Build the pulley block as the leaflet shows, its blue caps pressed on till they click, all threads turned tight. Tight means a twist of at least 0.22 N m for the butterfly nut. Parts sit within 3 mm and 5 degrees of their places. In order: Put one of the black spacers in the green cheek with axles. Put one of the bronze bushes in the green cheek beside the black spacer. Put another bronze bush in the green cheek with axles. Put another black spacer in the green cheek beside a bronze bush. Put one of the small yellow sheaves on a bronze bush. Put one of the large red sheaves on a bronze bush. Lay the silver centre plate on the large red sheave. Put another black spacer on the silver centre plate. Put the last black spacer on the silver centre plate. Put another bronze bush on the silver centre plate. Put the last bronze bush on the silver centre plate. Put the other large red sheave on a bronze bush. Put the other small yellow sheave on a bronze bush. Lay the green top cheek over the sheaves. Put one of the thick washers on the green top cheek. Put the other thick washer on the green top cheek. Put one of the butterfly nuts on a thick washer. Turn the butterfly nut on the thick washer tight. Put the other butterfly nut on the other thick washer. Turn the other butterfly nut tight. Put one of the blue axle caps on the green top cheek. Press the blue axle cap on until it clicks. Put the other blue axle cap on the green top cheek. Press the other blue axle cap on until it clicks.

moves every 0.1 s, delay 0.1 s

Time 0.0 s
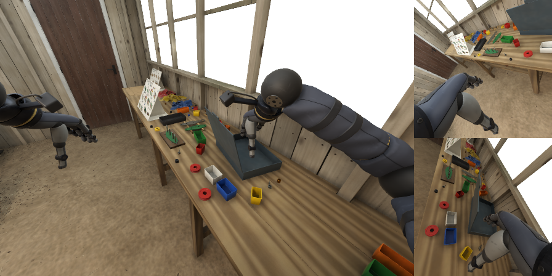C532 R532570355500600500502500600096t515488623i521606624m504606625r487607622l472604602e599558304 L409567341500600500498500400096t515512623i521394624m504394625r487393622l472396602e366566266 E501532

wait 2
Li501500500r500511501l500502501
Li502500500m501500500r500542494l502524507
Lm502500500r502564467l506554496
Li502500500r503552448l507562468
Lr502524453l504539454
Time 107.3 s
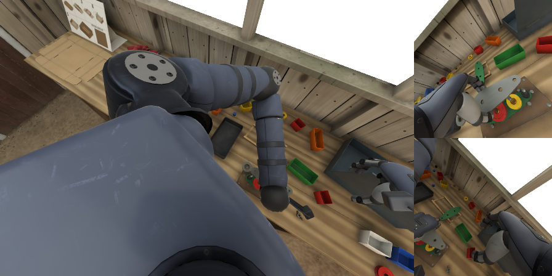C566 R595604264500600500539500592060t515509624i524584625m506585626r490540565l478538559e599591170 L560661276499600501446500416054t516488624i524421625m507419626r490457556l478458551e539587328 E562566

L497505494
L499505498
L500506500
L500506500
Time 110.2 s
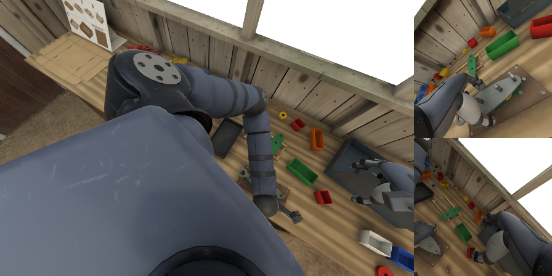C566 R595604264500600500539500592060t515509624i524584625m506585626r490540565l478538559e599591170 L559676273498600502446501416075t515499624i524410626m506407625r490459560l479461554e533599324 E562566

Lr500500502l500500502
Lr500500502l501500502
hold
Lr500500501l501500502
Lr500501501
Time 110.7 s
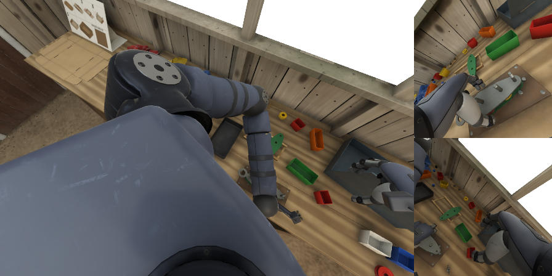C566 R595604264500600500539500592060t515509624i524584625m506585626r490540565l478538559e599591170 L559676273498600502446501416073t515497624i524409626m506409625r490459565l479461558e533599324 E562566

Ll500500502
R500500500 Lr500501501
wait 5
L500498500
L500489500
L500479500
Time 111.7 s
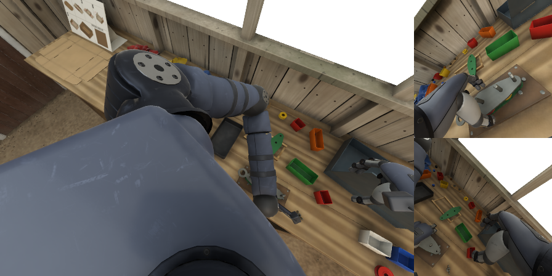C566 R595604264500600500539500592060t515509624i524584625m506585626r490540565l478538559e599591170 L559675273498600502446501416073t515497624i524409626m506409625r490460566l479461560e533598324 E562566

L500472500
L500470504e505485510
L501479519499501500500e499481521
L502491535499501499500e489481533
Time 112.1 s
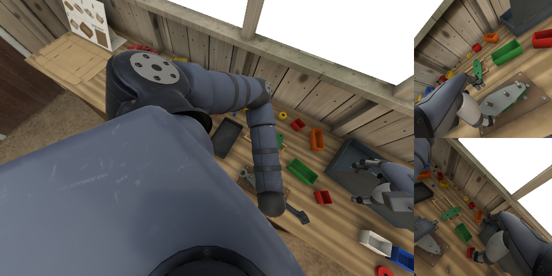C566 R595604264500600500539500592060t515509624i524584625m506585626r490540565l478538559e599591171 L559663275499600501445500416073t515497624i524409626m506409625r490460566l479461560e535594327 E562566

L503500547499501499500e481481539
L503504553499501499500e476479540
L502505554499499498500e473479538
L499505553499497498500e470482534
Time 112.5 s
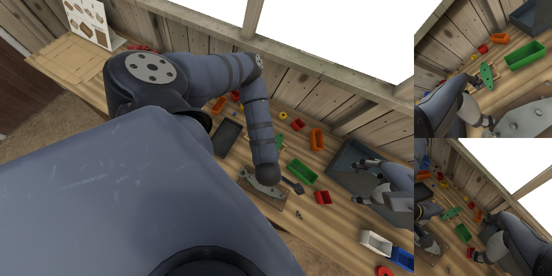C566 R595604264500600500539500592060t515509624i524584625m506585626r490540565l478538559e599591170 L561664295500600500445500417073t515497624i524409626m506409625r490460566l479461560e528586343 E562566

L495504553499495499500e467484531
L491502554499492499500e466483528
L488501554500489498500e466485524
L486500553500487498500e465488520
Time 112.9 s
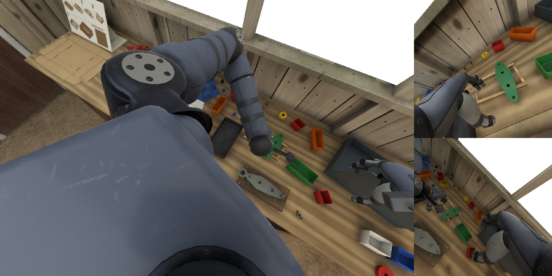C566 R595604264500600500539500592060t515509624i524584625m506585626r490540565l478538559e599591170 L558665318502600498453500412073t515497624i524409626m506409625r490460566l479461560e514578357 E562566

L484499551500485499500e465488518
L482498550500484499500e466488515
L480497550500483499500e467487513
L479497550500482499500e468487511
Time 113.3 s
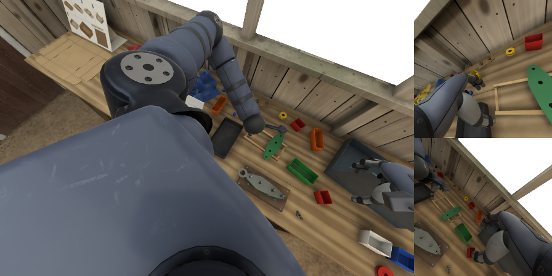C566 R595604264500600500539500592060t515509624i524584625m506585626r490540565l478538559e599591170 L551665340505600499473500404073t515497624i524409626m506409625r490460566l479461560e499572364 E562566

L478497550500482499500e469489508
L478497550500482499500e471490506
L479498550500483499500e473489505
L479498549500485499500e476491503
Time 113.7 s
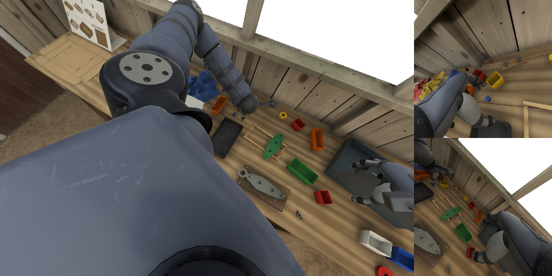C566 R595604264500600500539500592060t515509624i524584625m506585626r490540565l478538559e599591170 L542663362506600500500500400073t515497624i524409626m506409625r490460566l479461560e485567368 E562566

L479498549500487499500e476492502
L480499550501489499500e479493501
L481501551501491499500e482495500
L482502551501494498500e485495500
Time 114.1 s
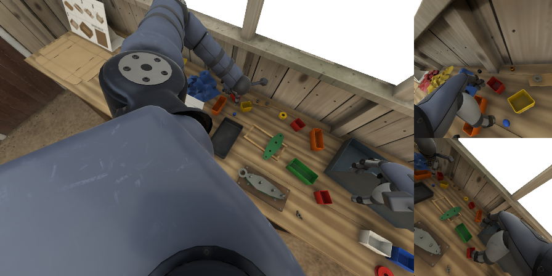C566 R595604264500600500539500592060t515509624i524584625m506585626r490540565l478538559e599591170 L533663384508600501519500402073t515497624i524409626m506409625r490460566l479461560e475564369 E562566

L484504551501499498500e487495500
L486505552500504498500
L488507552500509498500
L489509550501513498500
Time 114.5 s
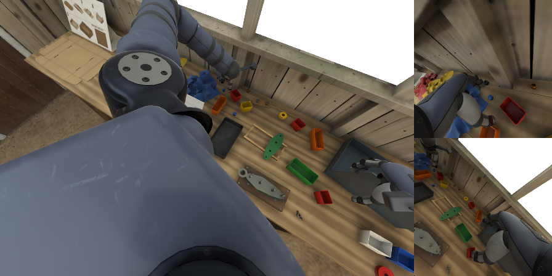C566 R595604264500600500539500592060t515509624i524584625m506585626r490540565l478538559e599591170 L527665406511599501518499402073t515497624i524409626m506409625r490460566l479461560e469562369 E562566

L491512546501514498500
L493514540501513498500
L496518527501509499500e515511499
L498519514500505500500e517512499
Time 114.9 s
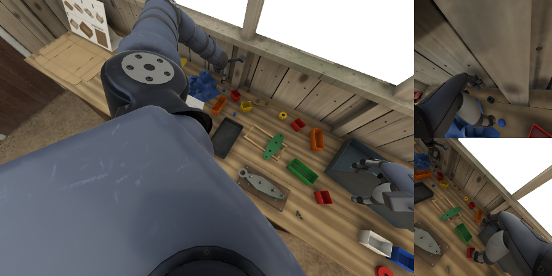C566 R595604264500600500539500592060t515509624i524584625m506585626r490540565l478538559e599591170 L523670425514599500499500400073t515497624i524409626m506409625r490460566l479461560e469564369 E562566

L501513505500502500500e512509499
hold
hold
L501501501
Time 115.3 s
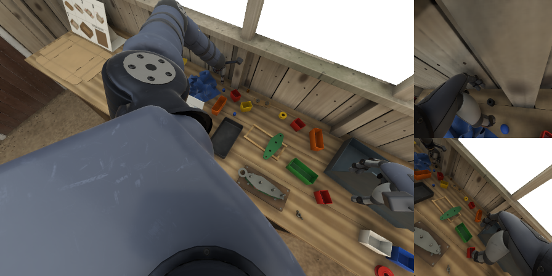C566 R595604264500600500539500592060t515509624i524584625m506585626r490540565l478538559e599591171 L523675428514599500496500400072t515497624i524410626m506411625r490460566l479461560e474568369 E562566

Li500500499
Lm501498500
hold
Li500498500
Lt500495500i500505500m501503500
Lt500487500i500513500m500512500
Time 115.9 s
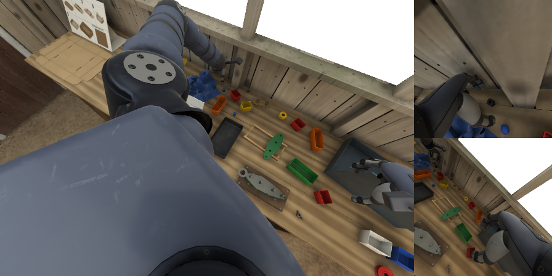C566 R595604264500600500539500592060t515509624i524584625m506585626r490540565l478538559e599591171 L523675428514599500496500400071t515497624i524411625m506411625r490460566l479461560e474568369 E562566

Lt500487500
Lt500488500i500512500m500512500
Lt500490500i500505500m500511500
Lt500492500i500504500m500505500
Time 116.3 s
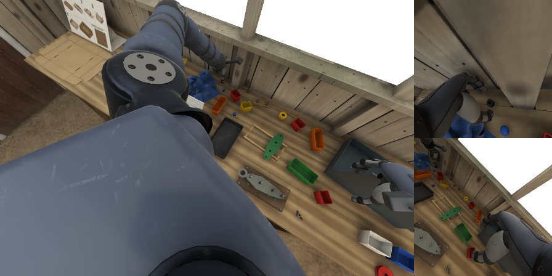C566 R595604264500600500539500592060t515509624i524584625m506585626r490540565l478538559e599591170 L523675427514599499496500400045t515484624i524424625m506423626r490460566l479461560e474568368 E562566

Lt500498500i500504500m500505500
Lt500497500
Li500501500m500503499
Li500501500m500501500
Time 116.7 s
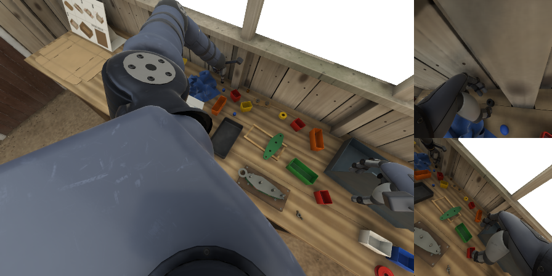C566 R595604264500600500539500592060t515509624i524584625m506585626r490540565l478538559e599591170 L523675428514599499496500400033t515478624i524430625m506430626r490460566l479461560e474568369 E562566

Lt500496499i500502500m500502499
Lt499500500i500501500m500499500
Lt500501500
L500499500
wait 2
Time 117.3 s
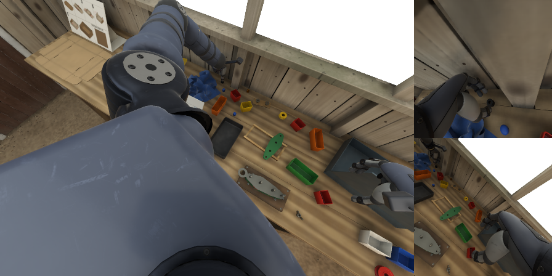C566 R595604264500600500539500592060t515509624i524584625m506585626r490540565l478538559e599591170 L523675428514599499496500400030t515476624i524431625m506431625r490460566l479461560e474568369 E562566

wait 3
L500499500
L500500500
L500508499
L501517499500501499500
L501520500
L501518500500500500500
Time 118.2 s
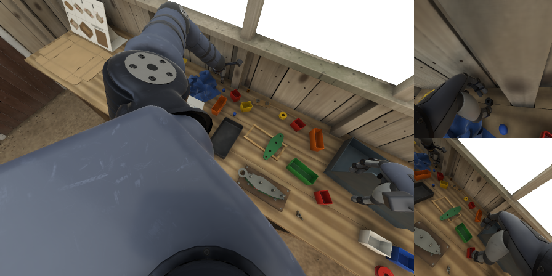C566 R595604264500600500539500592060t515509624i524584625m506585626r490540565l478538559e599591170 L523678427514599499495500400030t515476624i524431625m506431625r490460566l479461560e476570368 E562566

L500510500
hold
hold
hold
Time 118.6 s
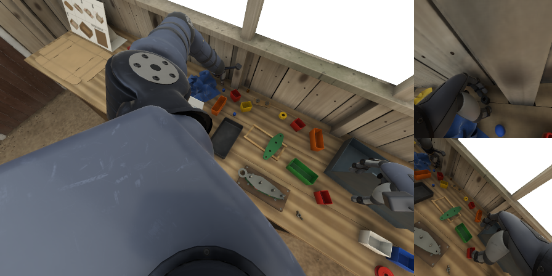C566 R595604264500600500539500592060t515509624i524584625m506585626r490540565l478538559e599591170 L523683427514599499495500400030t515476624i524431625m506431625r490460566l479461560e478574367 E562566

hold
L500500500
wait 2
Lt500496500i500503500m500504500
Li500504500
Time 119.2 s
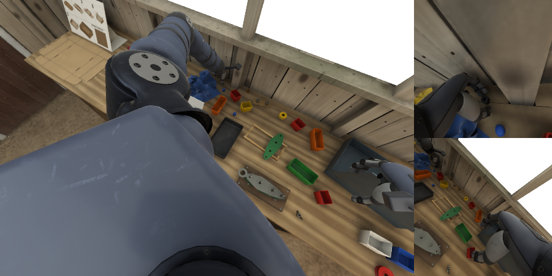C566 R595604264500600500539500592060t515509624i524584625m506585626r490540565l478538559e599591170 L523683427514599499495500400030t515476624i524431625m506431625r490460566l479461560e478574367 E562566

Lt500496500i500504500m500505500
Lt500496500i500504500m500505500
Lt500496500i500504500m500505500
Lt500496500i500504500m500505500
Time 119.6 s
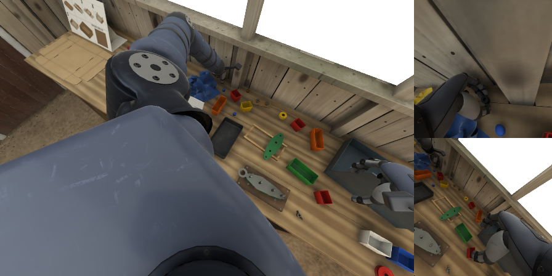C566 R595604264500600500539500592060t515509624i524584625m506585626r490540565l478538559e599591170 L523683427514599499495500400019t515471624i524436625m506437625r490460566l479461560e478574367 E562566

Lt500496500i500504500m500505500
Lt500501500i500505500m500505500
Lt500499500i500501500m500501500
Lt500493498i499501499m500502498r500500499l500500499
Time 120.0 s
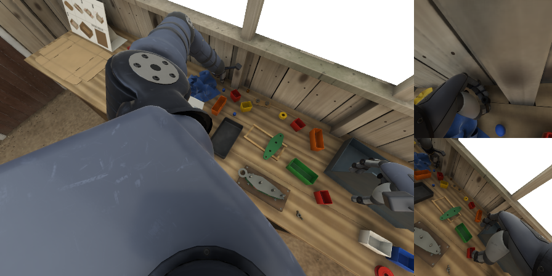C566 R595604264500600500539500592060t515509624i524584625m506585626r490540565l478538559e599591170 L523683427514599499495500400015t515470625i524441626m506441626r490460566l479461560e478574367 E562566

Lt501486496i499502498m500503497r500500497l500500497
Lt501484495i499505498m500506497l501500497
L500498500t501486496i499506498r500500497
L500489500i499507498r500500497l501499498
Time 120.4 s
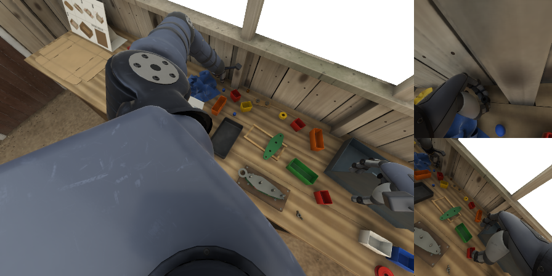C566 R595604264500600500539500592060t515509624i524584625m506585626r490540565l478538559e599591170 L523683427514599499495500400012t515467624i524439625m506440625r490460563l479461557e478574367 E562566

L500479498t501488496m499508497l501499498
L501473490500501500500r500500497l500500498
L502472479500503500500r500500497l500500498
L504475467500505500500e475478502
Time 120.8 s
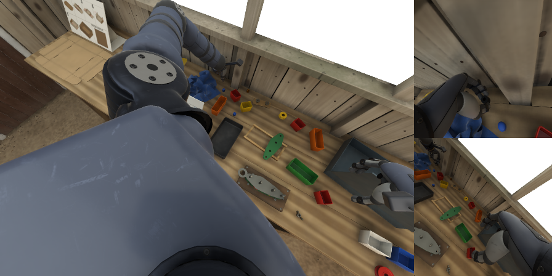C566 R595604264500600500539500592060t515509624i524584625m506585626r490540565l478538559e599591170 L524674424514599499494500400012t515467624i524440625m506441625r490460560l479460555e473568368 E562566

L505480457500507500500m500506497r500499497l500499498
L506485451499507500500
L506487449499507500500
L506487448499508500500r500499499l500499499
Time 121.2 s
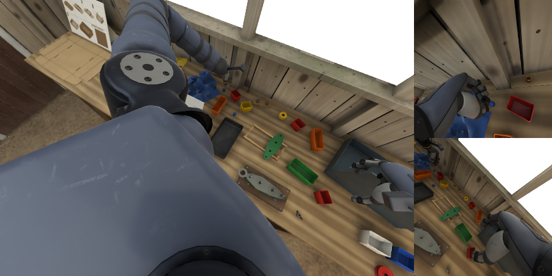C566 R595604264500600500539500592060t515509624i524584625m506585626r490540565l478538559e599591170 L526666406514599498485500401012t515467624i524440625m506441625r490459557l479459552e462561368 E562566

L505487448500508500500
L506487449500508500500
L507488448499508500500r499499499
L508489448499509500500e501499500
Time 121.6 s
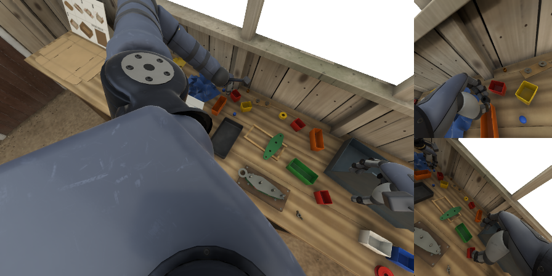C566 R595604264500600500539500592060t515509624i524584625m506585626r490540565l478538559e599591170 L528660384513599497474500404012t515467624i524440625m506441625r490459557l478458552e456559367 E562566

L508490448499509500500e503499501
L509491448500509500500e508503502
L509493448500509500500e513505503
L511493448499510500500
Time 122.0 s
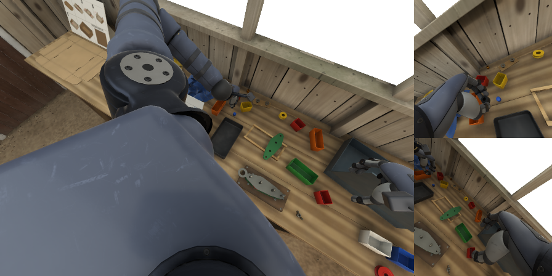C566 R595604264500600500539500592060t515509624i524584625m506585626r490540565l478538559e599591170 L532656361513599495461500408012t515467624i524440625m506441625r490458556l478458551e457559368 E562566

L512495448499511500500
L513497448500511500500
L514498448500511500500e533516502
L516500449499512500500e537517500
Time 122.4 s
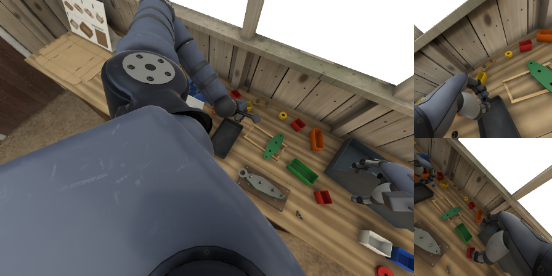C566 R595604264500600500539500592060t515509624i524584625m506585626r490540565l478538559e599591170 L537653339512599493447500415012t515467624i524440625m506441625r490458556l478458551e466564369 E562566

L517502450499513500500e541518497
L518502450500512500500e545520494
L520499450500511500500e548521489
L522497451500509500500e548521486
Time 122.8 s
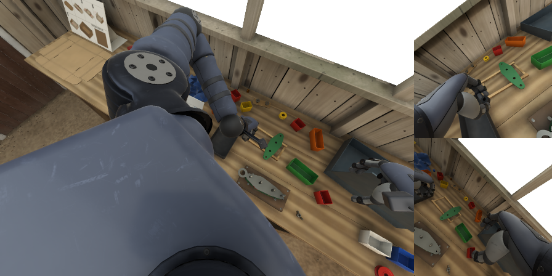C566 R595604264500600500539500592060t515509624i524584625m506585626r490540565l478538559e599591170 L544654317510599491433500426012t515467624i524440625m506441625r490458556l478458551e484572367 E562566

L523496452500508500500e548520482
L525494453499507500500e548517478
L526492454499506500500e547515474
L527490455500504500500e546514471
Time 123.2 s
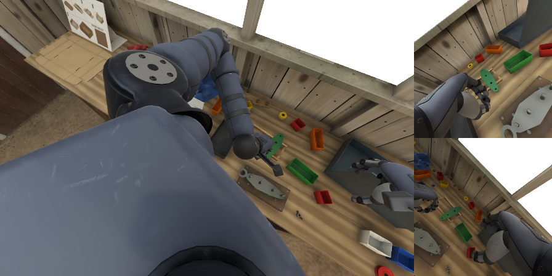C566 R595604264500600500539500592060t515509624i524584625m506585626r490540565l478538559e599591170 L554652296509599489425500434012t515467624i524440625m506441625r490458556l478458551e505580360 E562566

L528488455500503500500e545512467
L529487456500502500500e542509466
L529488457500502499500e538507464
L527494460500502499500e532506465
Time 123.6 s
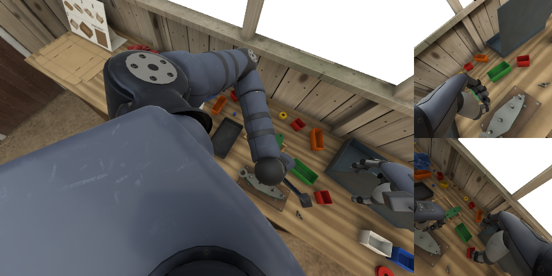C566 R595604264500600500539500592060t515509624i524584625m506585626r490540565l478538559e599591170 L567647277509599489422500437012t515467624i524440625m506441625r490458556l478458551e524585346 E562566

L524502464e526507467
L518513473500501500500
L512523482
L506526491
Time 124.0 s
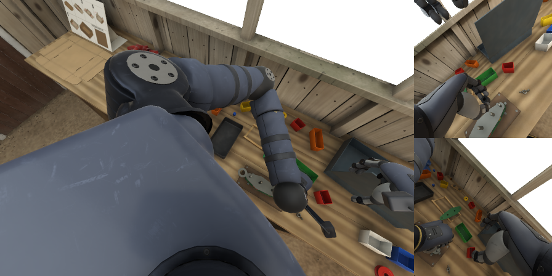C566 R595604264500600500539500592060t515509624i524584625m506585626r490540565l478538559e599591171 L576650263508599489421500439012t515467624i524440625m506441625r490458556l478458551e535589332 E562566

L502522497
L500513499
hold
L500500500
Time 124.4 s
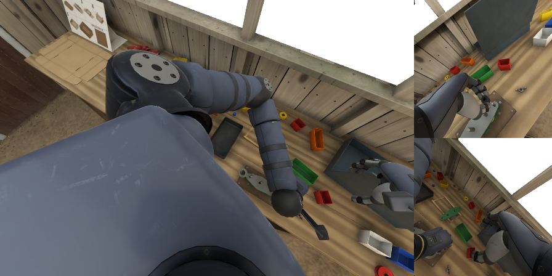C566 R595604264500600500539500592060t515509624i524584625m506585626r490540565l478538559e599591170 L577657261509599489421500439012t515467624i524440625m506441625r490458556l478458551e535594328 E562566

hold
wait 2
L500508500
L500516500e499504497
L500517500e499504497
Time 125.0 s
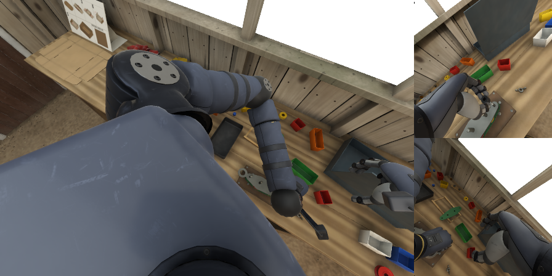C566 R595604264500600500539500592060t515509624i524584625m506585626r490540565l478538559e599591170 L577659261509599489421500439012t515467624i524440625m506441625r490458556l478458551e534594328 E562566

L500514500e498504498
L500514500
L500516500
L500519500
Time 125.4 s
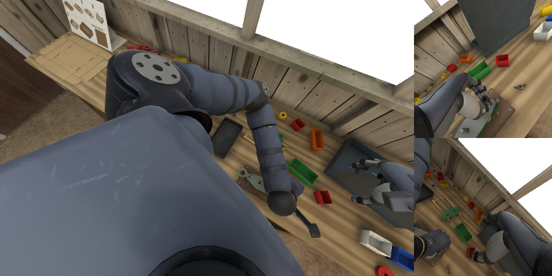C566 R595604264500600500539500592060t515509624i524584625m506585626r490540565l478538559e599591170 L577666261509599489421500439012t515467624i524440625m506441625r490458556l478458551e533596327 E562566

L499520500
L499513500
hold
L500500500
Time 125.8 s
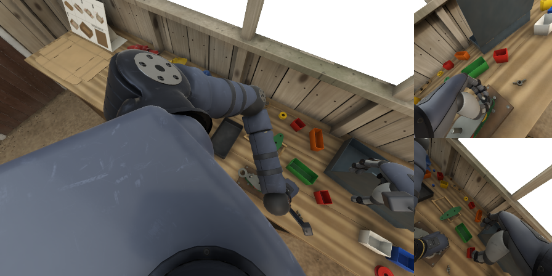C566 R595604264500600500539500592060t515509624i524584625m506585626r490540565l478538559e599591170 L577673261509599489421500439012t515467624i524440625m506440625r490458556l478458551e532600325 E562566

hold
hold
Lt500494499i499503499m500503499
Lt500499500i500501500m500501500
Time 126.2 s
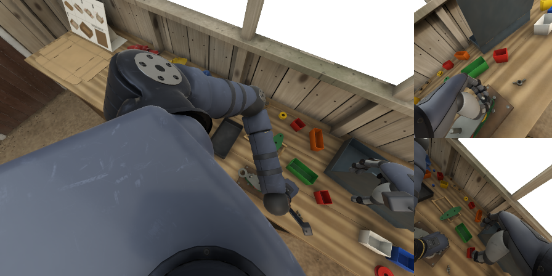C566 R595604264500600500539500592060t515509624i524584625m506585626r490540565l478538559e599591170 L577673261509599489421500439012t515467624i524440625m506440625r490458556l478458551e532600325 E562566

Lt500501500i500498500m500498500
Lt500502500i500497500m500497500
Lt500503500i500496500m500496500
Lt500506500i500494500m500493500r500501502l500501502
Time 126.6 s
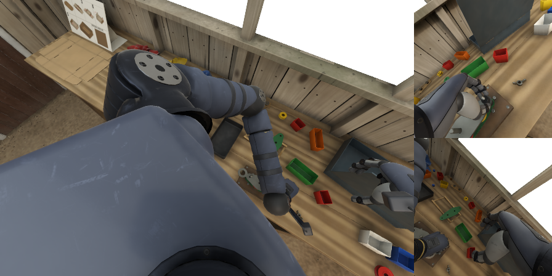C566 R595604264500600500539500592060t515509624i524584625m506585626r490540565l478538559e599591170 L577673261509599489421500439016t515469624i524438625m506438625r490458556l478458551e532600325 E562566

Li500494500r501503503l500502504
Lm500495500r500501506l500501503
Lt500502500l501502503
Lr500500503l501502503
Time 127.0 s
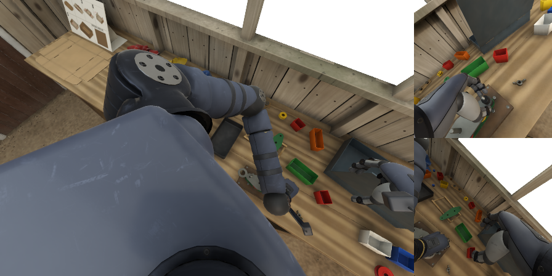C566 R595604264500600500539500592060t515509624i524584625m506585626r490540565l478538559e599591170 L577673261509599489421500439028t515475624i524431625m506432625r490460559l478460555e532600325 E562566

Lr500500502l501501503
Lr500500502
L500494500r500500502e503495502
L500484500r500500502l500500502e505491504
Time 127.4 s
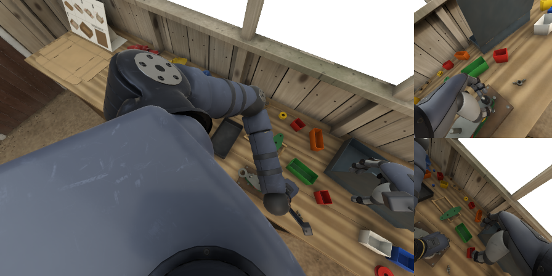C566 R595604264500600500539500592060t515509624i524584625m506585626r490540565l478538559e599591170 L577673261509599489421500439030t515475624i524431625m506431625r490460563l479461558e532600325 E562566

L500475501r500500502e505489507
L499471505500499500500e504488510
L496474515500495501500e499489514
L493483529501490501500e492492519
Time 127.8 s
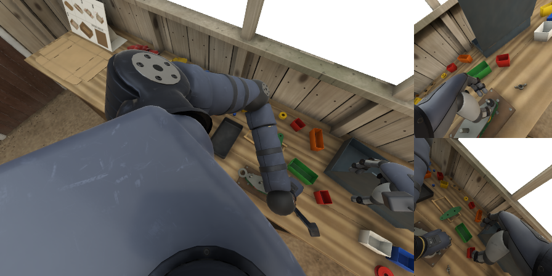C566 R595604264500600500539500592060t515509624i524584625m506585626r490540565l478538559e599591170 L577663262509599489421500439030t515476624i524431625m506431625r490460566l478461559e534595328 E562566

L491493541502486502500e485496522
L489501548502483502500e480498524
L488506551502482502500e478498524
L488507551502482502500e477497524
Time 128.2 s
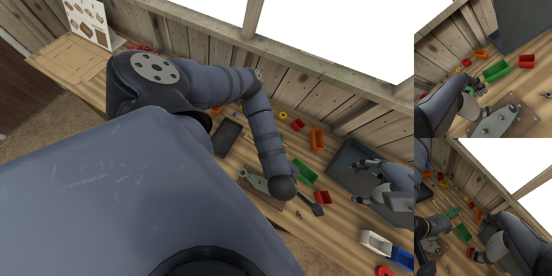C566 R595604264500600500539500592060t515509624i524584625m506585626r490540565l478538559e599591170 L574659278509599492434500424030t515476624i524431625m506431625r490460566l478461560e528593337 E562566

L487507550502482503500e476497522
L485506550501482503500e475496521
L482506549501481503500e475496520
L479505547502481503500e475496519
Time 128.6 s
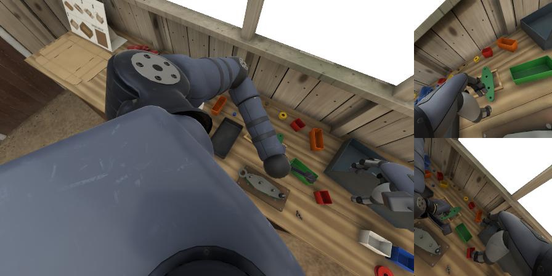C566 R595604264500600500539500592060t515509624i524584625m506585626r490540565l478538559e599591170 L568662300506600496457499410030t515476624i524431625m506431625r490460566l478461560e517592347 E562566

L477505545502482503500e475495517
L474505544501482503500e472494517
L470505542500482503500e470494516
L466504539500482503500e469493515
